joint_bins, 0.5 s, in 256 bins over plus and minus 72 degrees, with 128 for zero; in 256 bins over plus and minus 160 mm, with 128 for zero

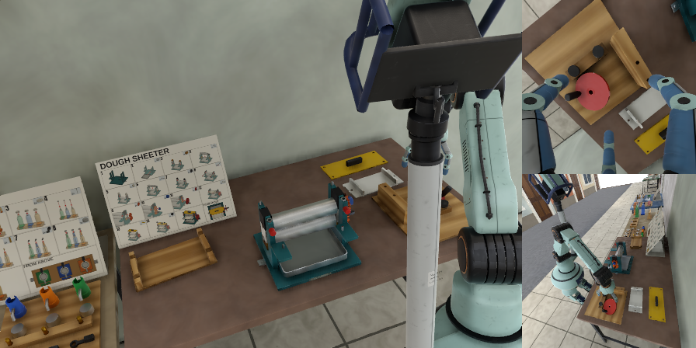R joints 28 32 81 13 71 -58, 463 -209 168, -10 22 -97, 91 41 0, 125, tips 0 -71 146, 61 35 147, -61 35 147. Torso joints 251. Base. Camera -491 597 978, 80 -21 -57, -31 -95 -10

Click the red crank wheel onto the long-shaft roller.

126 125 139 116 102 125 225 128 128 128 128 128 128 128 128 128 128 128 128 128
